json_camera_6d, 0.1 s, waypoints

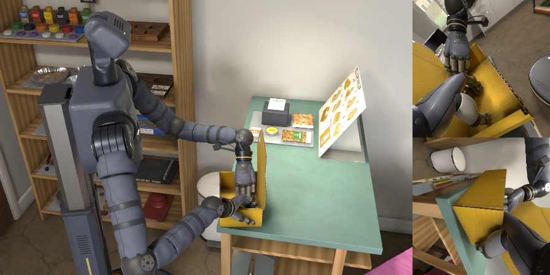R 157 285 1558, 74 58 34, 3 -54 84, 9, tips 12 31 124, 20 55 125, 4 56 124, -13 56 122, -28 56 109. L 127 223 1681, 3 84 53, 4 -53 84, 55, tips 13 -11 124, 21 -81 125, 4 -81 125, -12 -82 121, -27 -84 109. Base. Camera 1951, -2 -84 -54
{"right": {"position": [0.157, 0.285, 1.558], "rotation": [-0.670, 0.610, 0.424, 0.035, -0.544, 0.838], "gripper": 0.009, "thumb": [0.012, 0.031, 0.124], "index": [0.020, 0.055, 0.125], "middle": [0.004, 0.056, 0.124], "ring": [-0.013, 0.056, 0.122], "little": [-0.028, 0.056, 0.109]}, "left": {"position": [0.127, 0.223, 1.681], "rotation": [-0.999, 0.005, 0.046, 0.036, -0.535, 0.844], "gripper": 0.055, "thumb": [0.013, -0.011, 0.124], "index": [0.021, -0.081, 0.125], "middle": [0.004, -0.081, 0.125], "ring": [-0.012, -0.082, 0.121], "little": [-0.027, -0.084, 0.109]}, "base": [0.000, 0.000, 0.000]}

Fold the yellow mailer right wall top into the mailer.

{"right": {"position": [0.160, 0.296, 1.564], "rotation": [-0.663, 0.618, 0.423, 0.031, -0.542, 0.840], "gripper": 0.012, "thumb": [0.013, 0.030, 0.123], "index": [0.020, 0.059, 0.125], "middle": [0.004, 0.059, 0.125], "ring": [-0.013, 0.060, 0.121], "little": [-0.028, 0.060, 0.109]}, "left": {"position": [0.127, 0.234, 1.691], "rotation": [-0.999, -0.002, 0.044, 0.038, -0.547, 0.836], "gripper": 0.054, "thumb": [0.015, -0.012, 0.125], "index": [0.021, -0.081, 0.126], "middle": [0.004, -0.080, 0.125], "ring": [-0.012, -0.082, 0.121], "little": [-0.027, -0.083, 0.109]}, "base": [0.000, 0.000, 0.000]}
